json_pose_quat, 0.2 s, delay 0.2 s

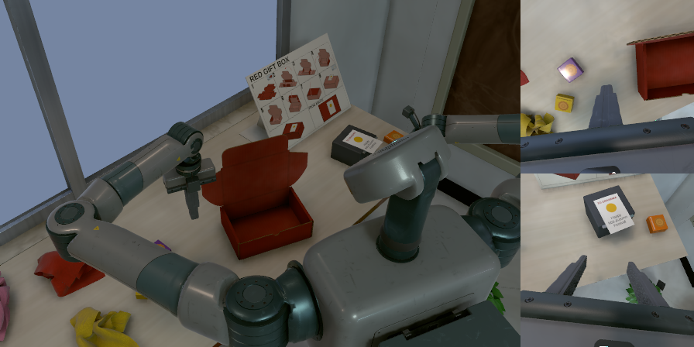R 623 -433 138, 55 0 -84, 0 -100 0, 80. L 610 209 163, 0 0 -100, -1 -100 0, 0. Base. Camera -373 414 1233, 68 -28 -68, -38 -93 0
{"right": {"position": [0.623, -0.433, 0.138], "rotation": [0.001, -0.958, 0.002, -0.287], "gripper": 0.080}, "left": {"position": [0.610, 0.209, 0.163], "rotation": [0.002, -1.000, 0.003, 0.001], "gripper": 0.000}, "base": [0.000, 0.000, 0.000]}

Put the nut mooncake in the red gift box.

{"right": {"position": [0.686, -0.526, 0.134], "rotation": [-0.014, -0.956, 0.044, -0.288]}, "left": {"position": [0.611, 0.208, 0.162]}}
